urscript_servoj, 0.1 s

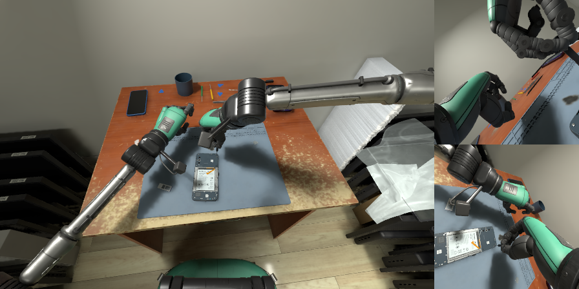R joints 102 35 -107 114 59 -52 44, 462 5 846, 0 -11 -99, 70 71 -8, 0, tips 13 38 125, 21 48 122, 4 54 123, -9 33 67, -19 34 62. L joints 13 29 -27 105 -3 -8 23, 582 94 824, 73 -26 -63, -52 38 -76, 10, tips 17 -29 107, 18 -65 108, 6 -43 74, -10 -40 66, -21 -40 60. Torso joints 216. Base. Head 0 44. Camera 148 0 1257, 60 0 -80, 0 -100 0
servoj([1.7810, 0.6073, -1.8704, 1.9864, 1.0384, -0.9003, 0.7756]) # right
rq_move(255) # right
set_thumb([0.013, 0.038, 0.125]) # right
set_index([0.021, 0.048, 0.122]) # right
set_middle([0.004, 0.054, 0.123]) # right
set_ring([-0.009, 0.033, 0.067]) # right
set_little([-0.019, 0.034, 0.062]) # right
servoj([0.2306, 0.5071, -0.4637, 1.8247, -0.0584, -0.1395, 0.3988]) # left
rq_move(227) # left
set_thumb([0.017, -0.029, 0.107]) # left
set_index([0.018, -0.065, 0.108]) # left
set_middle([0.006, -0.043, 0.074]) # left
set_ring([-0.010, -0.040, 0.066]) # left
set_little([-0.021, -0.040, 0.060]) # left
set_torso([0.216])
set_base([0.000, 0.000, 0.0000])
set_head([0.0025, 0.7664])

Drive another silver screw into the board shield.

servoj([1.7801, 0.6070, -1.8708, 1.9854, 1.0383, -0.8995, 0.7753]) # right
rq_move(254) # right
set_thumb([0.011, 0.046, 0.122]) # right
set_index([0.020, 0.047, 0.122]) # right
set_middle([0.005, 0.049, 0.120]) # right
set_little([-0.018, 0.034, 0.063]) # right
rq_move(228) # left
set_thumb([0.017, -0.028, 0.107]) # left
set_ring([-0.010, -0.040, 0.065]) # left
set_base([0.000, 0.000, 0.0003])
set_head([0.0038, 0.7662])
